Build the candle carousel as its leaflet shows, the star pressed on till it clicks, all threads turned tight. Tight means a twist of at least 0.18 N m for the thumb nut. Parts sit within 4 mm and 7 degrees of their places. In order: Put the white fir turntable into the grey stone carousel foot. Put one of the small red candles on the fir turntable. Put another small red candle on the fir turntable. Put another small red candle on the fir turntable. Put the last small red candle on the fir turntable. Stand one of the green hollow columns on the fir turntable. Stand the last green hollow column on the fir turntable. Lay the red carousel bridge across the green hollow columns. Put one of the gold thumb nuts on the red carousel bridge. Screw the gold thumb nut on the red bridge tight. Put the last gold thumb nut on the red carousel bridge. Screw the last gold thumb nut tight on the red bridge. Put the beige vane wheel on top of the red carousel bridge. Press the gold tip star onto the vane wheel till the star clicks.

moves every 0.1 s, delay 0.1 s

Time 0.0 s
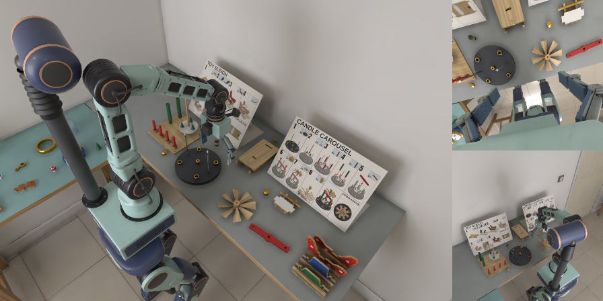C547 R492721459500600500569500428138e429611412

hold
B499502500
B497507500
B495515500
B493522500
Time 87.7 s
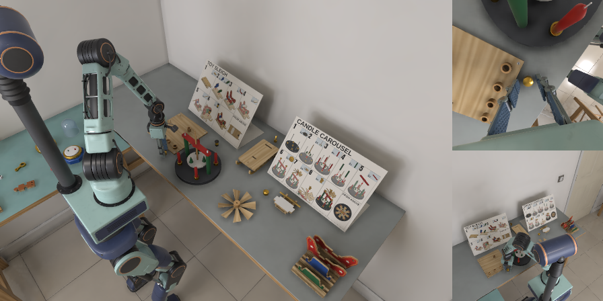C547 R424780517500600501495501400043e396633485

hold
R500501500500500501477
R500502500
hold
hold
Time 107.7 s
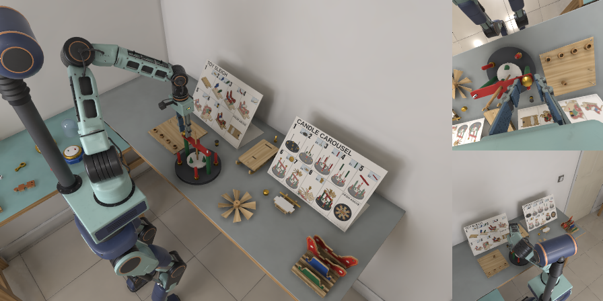C547 R454741510500600500433500574036e382632480

R500501499500459500500
R501500499500451500500
R500500500500449500500
R500500500500449500500
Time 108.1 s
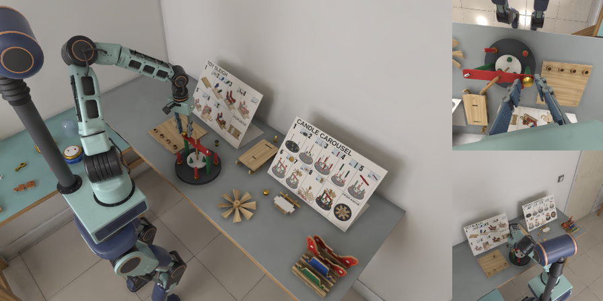C547 R454741510500600500405500532036e387627475

R500500500500449500500
R500500500501450501500
R500500500501448501500
R500500500500449500500e511495490
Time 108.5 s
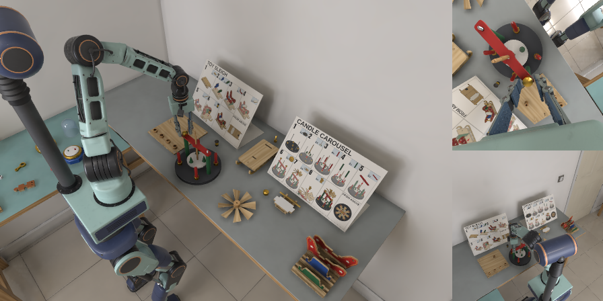C547 R454741510499600500410500456036e395622468

R500500500500449500500
R499500500500449500500
R500499500500450500500
R500500500500449500500
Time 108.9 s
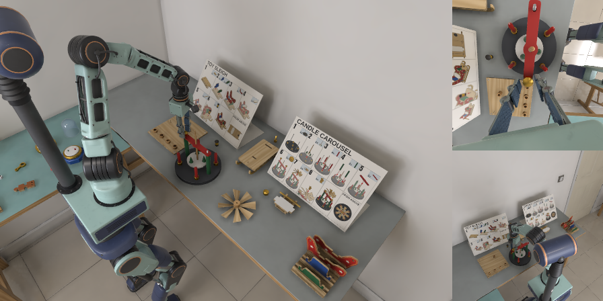C547 R454741510499600500467500406036e400620464

R500500500501449500500
R500500500500448501500
R500500500500450500500e506499497
R500500500500449500500
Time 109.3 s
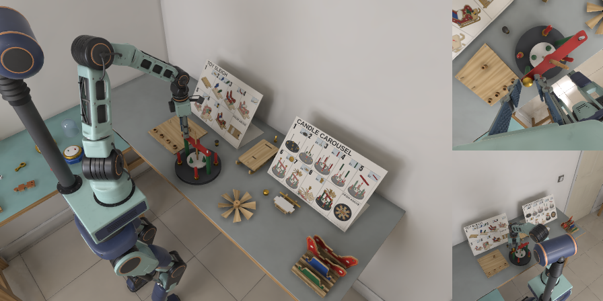C547 R454741510499600500543501410036e405618460

R500500500500449500500
R501500500500448500500
R500500500500449501500
R500500500500449501500
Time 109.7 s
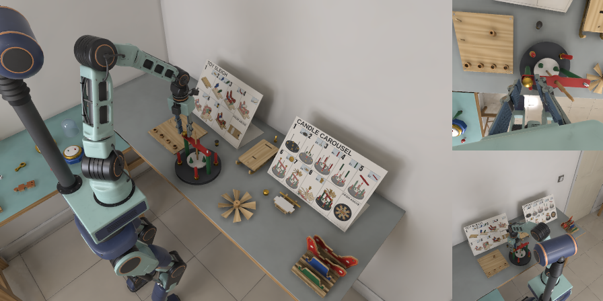C547 R455741510500600500594500465036e408618458

R500500500501449500500
R500500500501449500500
R500500500500449500500e503500498
R500500500500448500500
